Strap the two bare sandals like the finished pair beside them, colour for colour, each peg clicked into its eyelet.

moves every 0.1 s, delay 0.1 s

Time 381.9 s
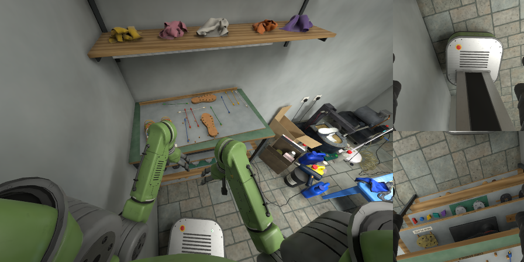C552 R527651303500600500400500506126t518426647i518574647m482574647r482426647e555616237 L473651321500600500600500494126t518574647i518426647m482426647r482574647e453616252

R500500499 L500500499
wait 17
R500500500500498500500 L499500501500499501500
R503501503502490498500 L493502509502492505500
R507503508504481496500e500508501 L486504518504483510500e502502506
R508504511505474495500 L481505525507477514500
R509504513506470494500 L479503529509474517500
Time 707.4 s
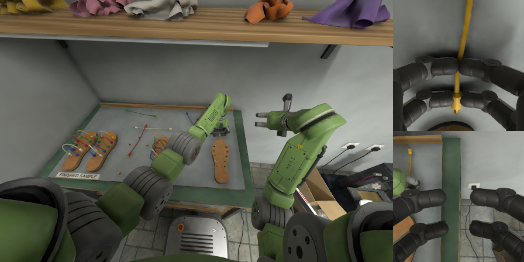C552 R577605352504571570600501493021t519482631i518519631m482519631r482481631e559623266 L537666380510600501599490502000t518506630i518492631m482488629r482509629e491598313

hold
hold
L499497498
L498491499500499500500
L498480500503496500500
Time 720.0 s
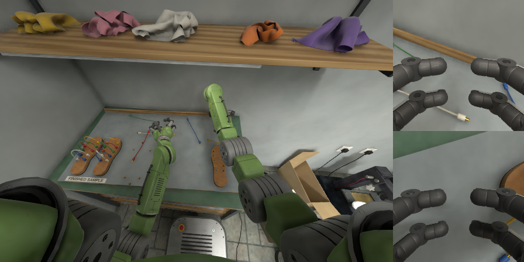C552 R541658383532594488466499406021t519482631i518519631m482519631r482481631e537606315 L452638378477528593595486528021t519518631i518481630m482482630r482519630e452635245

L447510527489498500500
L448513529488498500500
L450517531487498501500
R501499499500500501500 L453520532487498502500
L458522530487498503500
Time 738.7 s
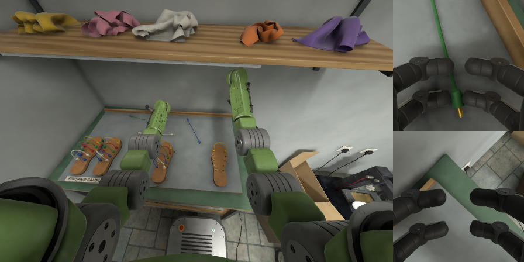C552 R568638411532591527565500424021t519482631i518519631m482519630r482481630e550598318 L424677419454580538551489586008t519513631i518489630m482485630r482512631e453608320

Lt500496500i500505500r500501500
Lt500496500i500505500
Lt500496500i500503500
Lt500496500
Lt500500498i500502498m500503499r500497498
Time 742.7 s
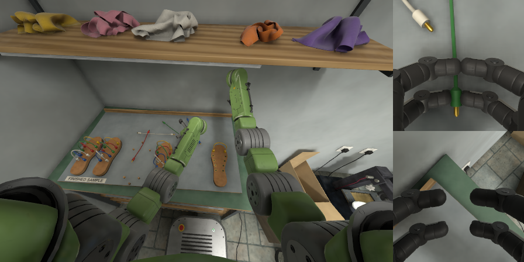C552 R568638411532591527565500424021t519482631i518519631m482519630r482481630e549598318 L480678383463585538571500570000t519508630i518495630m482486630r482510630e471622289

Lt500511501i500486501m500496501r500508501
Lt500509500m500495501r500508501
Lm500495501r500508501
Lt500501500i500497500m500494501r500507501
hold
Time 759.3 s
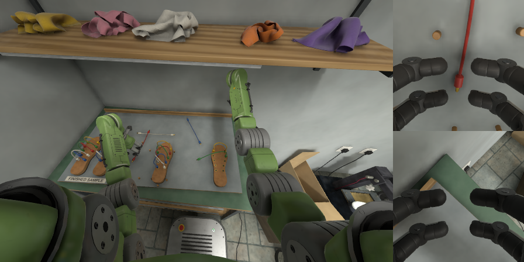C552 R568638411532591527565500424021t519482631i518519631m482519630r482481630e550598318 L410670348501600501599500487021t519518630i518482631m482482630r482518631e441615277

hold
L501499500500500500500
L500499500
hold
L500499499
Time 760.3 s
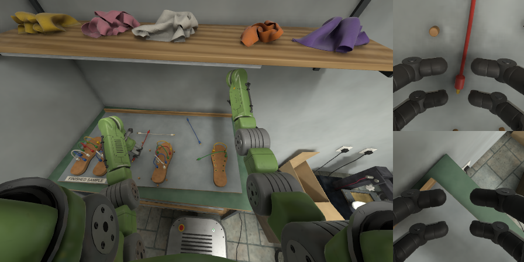C552 R568638411532591527565500424021t519482631i518519631m482519630r482481630e550598318 L409674347500600500599500487021t519519630i518482631m482482630r482518631e441617277

L502516499
L502511499
L501505499
hold
hold
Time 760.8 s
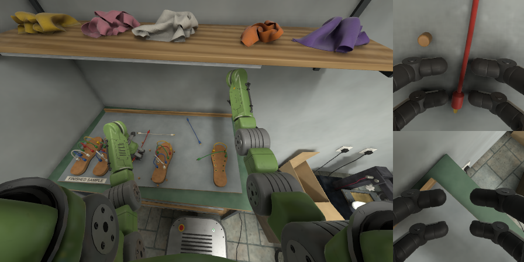C552 R568638411532591527565500424021t519482631i518519631m482519630r482481630e550598318 L410681347500600500599499487021t519519630i518482631m482482630r482518631e442620277

hold
Lt500494500i500505500m500504500r500495500
L500500499
Li500505500m500504500r500495500
Lt500497500i500505500m500504500r500495500
Lt500497500i500505500m500504500r500495500
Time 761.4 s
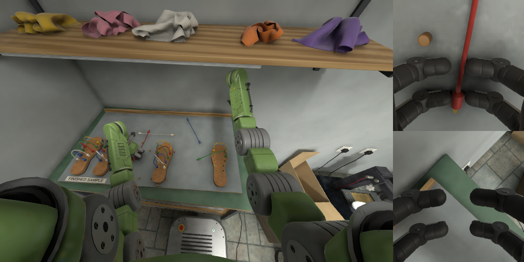C552 R568638411532591527565500424021t519482631i518519631m482519630r482481630e550598318 L410681347500600500599500487011t519513630i518486630m482485630r482514631e442620276

Li500505500m500504500r500495500
Lt500497500i500505500m500499500r500501500
Lt500496500i500505500m500499500r500501500
L500500499i500505500
Lt500496500i500505500
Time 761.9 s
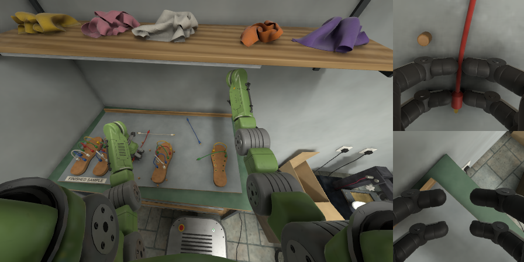C552 R568638411532591527565500424021t519482631i518519631m482519630r482481630e550598318 L410681347500600500599500487002t519510631i518492631m482486631r482512631e441620277

Lt500495500i500506500
Lt500499498i500502498m500501499r500498499
Lt500489491i500518487m500517490r500483489
Lt500479481i500531471m500530476r500470475
Lt499473475i500536460m500536466r500465465
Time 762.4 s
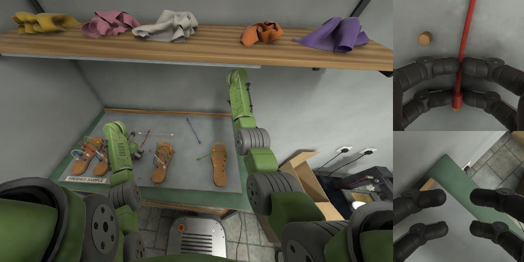C552 R568638411532591527565500424021t519482631i518519631m482519630r482481630e550598318 L410681347500600500599500487000t519509631i518493631m482487630r482511630e441620277

Li500535462m500535467r500466467
Lt498475478i500535463m500534468r500466468
Lt498475479i500537463m500536468r500465468
Li500537463r500464467
Lm500537467r500463467
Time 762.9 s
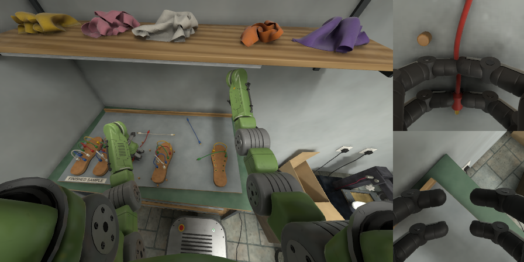C552 R568638411532591527565500424021t519482631i518519631m482519630r482481630e550598318 L410681347500600500599500487000t521504627i518494629m482489628r482510628e441620276

Lt497476478i500538461r500463465
hold
Lm500537465
hold
L500497499
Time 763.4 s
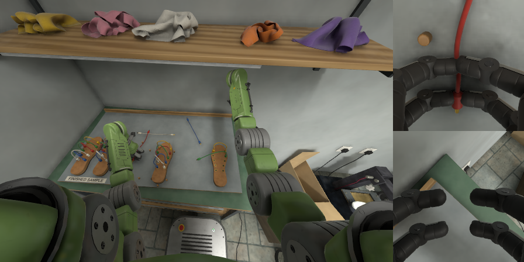C552 R568638411532591527565500424021t519482631i518519631m482519630r482481630e550598318 L410681347500600500599500487000t521504628i518494631m482489630r482510630e441620277

Re500500501 L501493499e500494501
L500484500500498501500
L499472503500496504500t496476479
L497461508500493507500
L495454514500488512500
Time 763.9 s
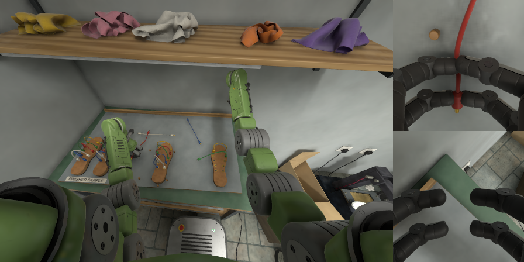C552 R568639411532591527565500424021t519482631i518519631m482519630r482481630e550598318 L409673348497600500600503491000t521503627i518494631m482489630r482510630e442617277

L494449518501483516500i500538459
L497446520503480519500t496478479
L501445520506479521500
L506447517509479523500e514491514
Re500500502 L511451513513480524500i500538458e517499509
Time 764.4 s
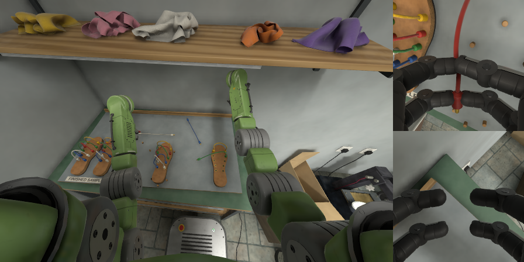C552 R568639411532591527565500424021t519482631i518519631m482519630r482481630e550598318 L407647358466594500591533524000t521503628i518494632m482489630r482510630e445608284

L518455510518481524500t496477478
L524457508522482524500
L529463504525485523500
L534468501527488522500
L538474497530490520500
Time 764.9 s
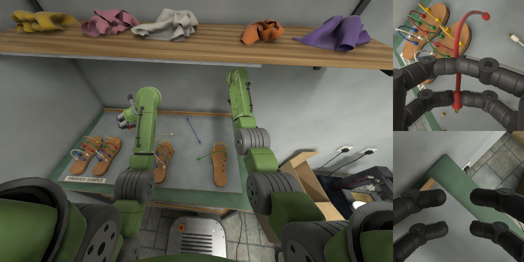C552 R568637411532591527565500424021t519482631i518519631m482519630r482481630e550597318 L417623363430570514560547565000t522504628i518494632m482489630r482510630e455608284

L542478495533493517500
L546483492535497515500
L550488489536500513500
L552493487536504510500
L554496485537507507500
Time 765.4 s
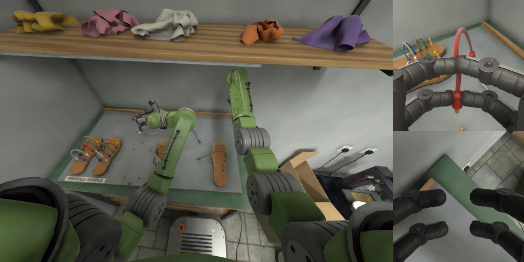C552 R568637411532591527565500424021t519482631i518519631m482519630r482481630e549597318 L440612361414531540545512588000t522504628i518494632m482489630r482510630e463619272

L555500484536510503500
L555504483535513500500
L554508482534516497500
L553511482532518494500
L552513482529520491500
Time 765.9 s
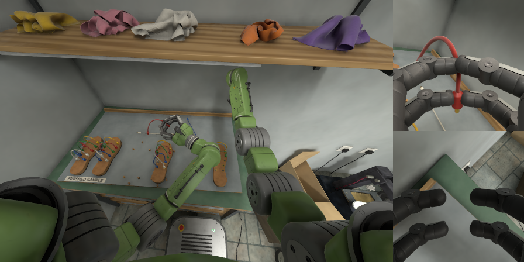C552 R567637411532591527565500424021t519482631i518519631m482519630r482481630e549597318 L469612353425497566562460568000t522504628i518494632m482489630r482510630e462630260

L550514482527521489500
L548515483524522486500
L546517484521523484500
L545518484520524482500
L545520484519526479500
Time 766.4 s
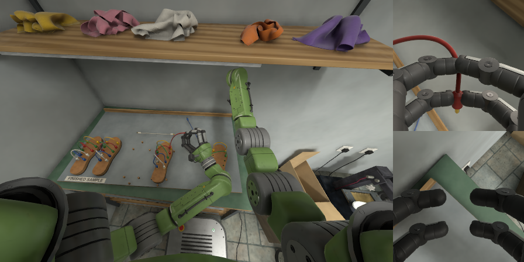C552 R568637411532591527565500424021t519482631i518519631m482519630r482481630e549597318 L495618345451477584563424516000t522504628i518494632m482489630r482510630e459636254

L545520485517526477500
L543521486515526476500
L541521487513525475500
L535519489511523477500
L526515491507517482500
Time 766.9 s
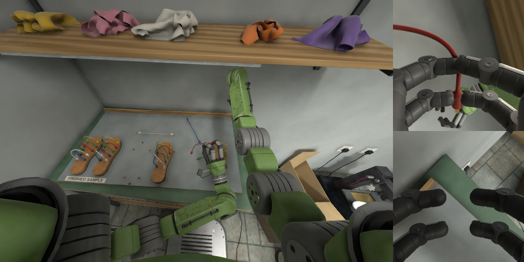C552 R568637411532591527565500424021t519482631i518519631m482519630r482481630e549597319 L518628338479466592522407471000t522504628i518495632m482489630r482510630e459640253

L516509494504511489500
L507504497
L501502499501502499500
hold
hold
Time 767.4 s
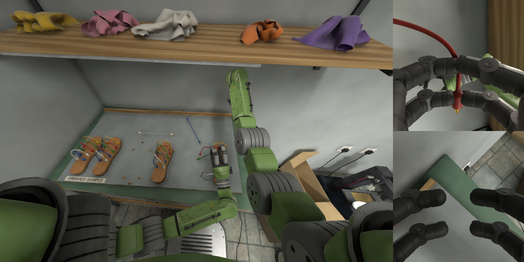C552 R567637411532591527565500424021t519482631i518519631m482519630r482481630e549597319 L524631336487463592505407463000t522504628i518495632m482489630r482510630e461641253

hold
hold
L499499499
hold
hold
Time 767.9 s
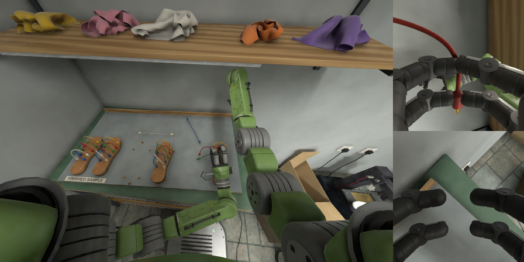C552 R567638411532591527565500424021t519482631i518519631m482519630r482481630e549597319 L524631336487463592505407463000t522504628i518495632m482489630r482510630e461641253

hold
hold
L501498496492494498500e510494502
L503497493484488496500e521490504
L505495491480486495500e528488505
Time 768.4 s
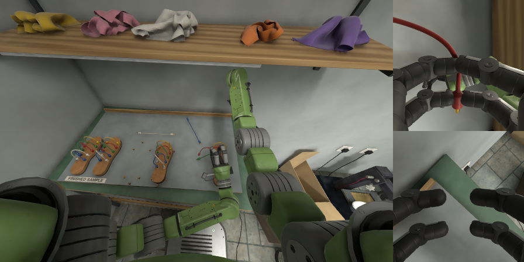C552 R568638411532591527565500424021t519482631i518519631m482519630r482481630e550598318 L524631336481470593505405470000t522504628i518495632m482489630r482510630e462642253

L505497491481486496500
L503497494488491498500
L501499497495497499500
hold
hold
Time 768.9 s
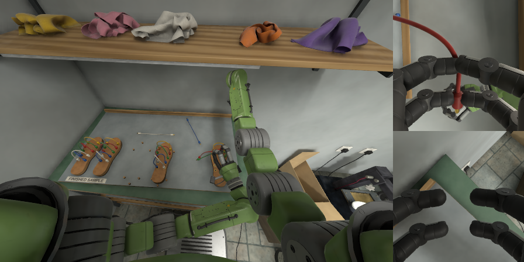C552 R567639411532591527565500424021t519482631i518519631m482519630r482481630e549598318 L525632333466492594503400492000t521504628i518495632m482489630r482510630e472638255

hold
hold
hold
hold
hold
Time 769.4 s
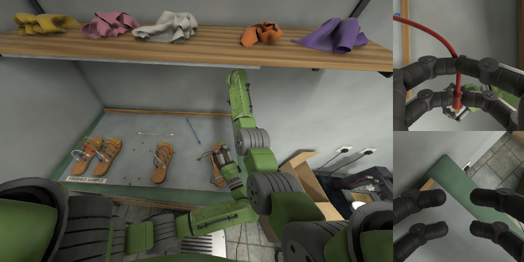C552 R567639411532591527565500424021t519482631i518519631m482519630r482481630e549598318 L525632333466492594503400492000t521504628i518495632m482489630r482510630e472638255

hold
hold
hold
hold
hold
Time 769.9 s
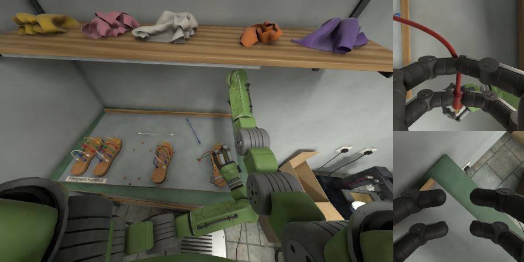C552 R567639411532591527565500424021t519482631i518519631m482519630r482481630e549598318 L525632333466491594503400492000t521504628i518495632m482489630r482510630e472638255

hold
hold
L499500494499498500500
L500502487497496499500
L502504476495493498500
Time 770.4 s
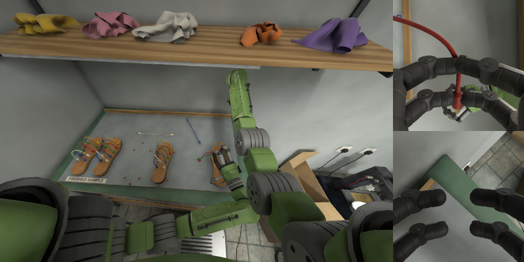C552 R567639411532591527565500424021t519482631i518519631m482519630r482481630e549598318 L525632332464493593503400493000t521504628i518495632m482489630r482510630e472638255

L503506468493491498500
L504510470491492502500
L505515478490494509500
L505521490488496517500
L507524500487499523500
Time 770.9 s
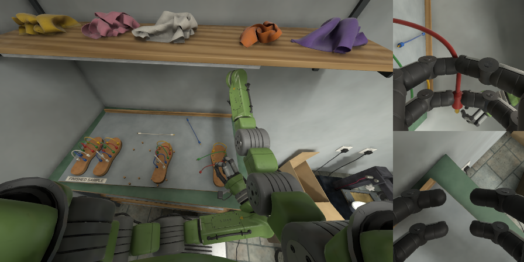C552 R567639411532591527565500424021t519482631i518519631m482519630r482481630e549598319 L527638319454502589510401508000t521504628i518495632m482489630r482510630e479635254

L508524511487502529500
L510522518488504532500
L512521525488506535500
L514519529488508537500
L515519530488509537500
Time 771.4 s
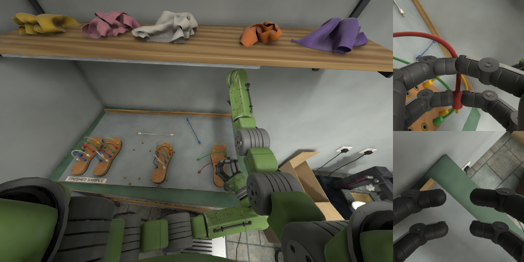C552 R567639411532591527565500424021t519482631i518519631m482519630r482481630e549598318 L533650328457497590561425526000t522504628i518495632m482489630r482510630e485635256

L515520527488508534500
L512519520488506529500
L508517512488504523500
L505513507487502522500
L504510503487501522500
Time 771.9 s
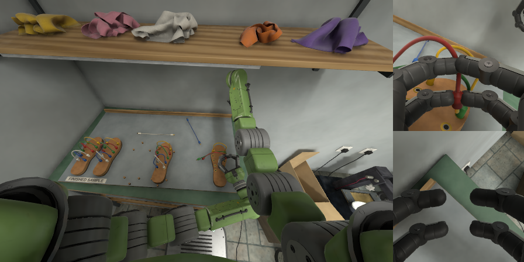C552 R567639411532591527565500424021t519482631i518519631m482519630r482481630e549598318 L539660339468497595592473530000t522504628i518495632m482489630r482510630e489634260

L503507501489501518500
L501504500492501512500
L500501500496500506500
hold
hold
